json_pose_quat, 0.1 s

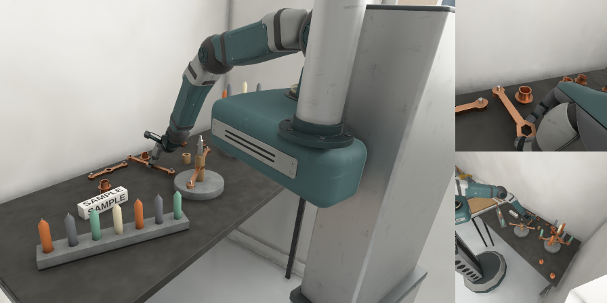R 767 31 791, 27 41 -87, 83 -55 0, 13, tips 15 27 124, 15 66 125, 7 44 66. Base. Camera -275 479 1342, 72 -57 -40, -60 -80 7
{"arm": {"position": [0.767, 0.031, 0.791], "rotation": [0.120, -0.851, -0.459, -0.224], "gripper": 0.013, "thumb": [0.015, 0.027, 0.124], "index": [0.015, 0.066, 0.125], "middle": [0.007, 0.044, 0.066]}, "base": [0.000, 0.000, 0.000]}

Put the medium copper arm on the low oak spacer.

{"arm": {"position": [0.755, 0.025, 0.843], "rotation": [0.120, -0.854, -0.455, -0.223], "gripper": 0.000, "thumb": [0.016, 0.046, 0.118], "index": [0.018, 0.046, 0.119], "middle": [0.007, 0.044, 0.064]}}
